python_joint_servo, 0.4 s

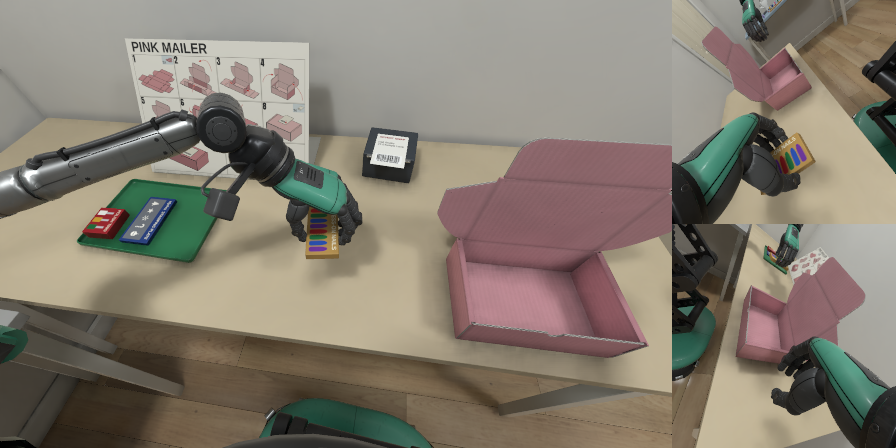R joints 49 101 -58 92 141 -69 -90, 377 -466 923, 2 7 -100, 37 93 8, 27, tips 15 26 124, 21 68 125, 4 68 125, -12 69 121, -27 71 109. L joints 62 62 -61 124 90 -63 -25, 388 99 910, 0 0 -100, -17 99 1, 47, tips 15 -13 124, 21 -75 125, 4 -75 125, -13 -74 122, -28 -71 109. Torso joints 240. Base. Head 12 45. Camera 134 17 1284, 59 15 -79, 20 -98 -3
right.servo_j([0.864, 1.766, -1.008, 1.611, 2.466, -1.213, -1.568])
right.gripper.move(0.027)
right.move_thumb(0.015, 0.026, 0.124)
right.move_index(0.021, 0.068, 0.125)
right.move_middle(0.004, 0.068, 0.125)
right.move_ring(-0.012, 0.069, 0.121)
right.move_little(-0.027, 0.071, 0.109)
left.servo_j([1.082, 1.074, -1.065, 2.171, 1.572, -1.098, -0.440])
left.gripper.move(0.047)
left.move_thumb(0.015, -0.013, 0.124)
left.move_index(0.021, -0.075, 0.125)
left.move_middle(0.004, -0.075, 0.125)
left.move_ring(-0.013, -0.074, 0.122)
left.move_little(-0.028, -0.071, 0.109)
torso.move(0.240)
base.move(0.000, 0.000, 0.000)
head.move(0.208, 0.787)

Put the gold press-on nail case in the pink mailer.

right.servo_j([0.862, 1.763, -1.011, 1.608, 2.466, -1.211, -1.570])
right.move_middle(0.004, 0.067, 0.125)
right.move_ring(-0.012, 0.068, 0.121)
left.servo_j([1.142, 0.763, -1.174, 2.163, 1.323, -1.135, -0.135])
left.gripper.move(0.033)
left.move_thumb(0.015, -0.029, 0.122)
left.move_index(0.021, -0.065, 0.123)
left.move_middle(0.004, -0.071, 0.124)
left.move_ring(-0.013, -0.072, 0.122)
torso.move(0.241)
